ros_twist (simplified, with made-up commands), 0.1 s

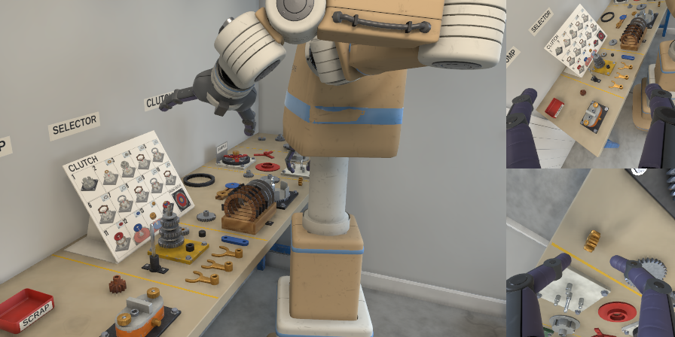R 48 -570 931, -2 -19 -98, 97 23 -7, 46, tips 0 -32 146, 0 31 147. L 246 385 1343, 36 -77 -53, -92 -21 -32, 126, tips 0 75 146, 0 -74 147. Base. Camera 122 1136 1511, 6 -94 -32, -100 -6 0

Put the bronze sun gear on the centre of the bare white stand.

right_twist: {linear: {x: 0.002, y: -0.003, z: -0.006}, angular: {x: 0.01, y: 0.28, z: -1.24}}
right_gripper: {position: 0.047}
right_thumb: {thumb_x: 0.000, thumb_y: 0.000, thumb_z: 0.000}
right_index: {index_x: 0.000, index_y: 0.000, index_z: 0.000}
left_twist: {linear: {x: 0.003, y: -0.005, z: 0.001}, angular: {x: 0.00, y: 0.00, z: 0.00}}
left_gripper: {position: 0.126}
left_thumb: {thumb_x: 0.000, thumb_y: 0.000, thumb_z: 0.000}
left_index: {index_x: 0.000, index_y: 0.000, index_z: 0.000}
cmd_vel: {linear: {x: 0.000, y: 0.000}, angular: {z: 0.00}}
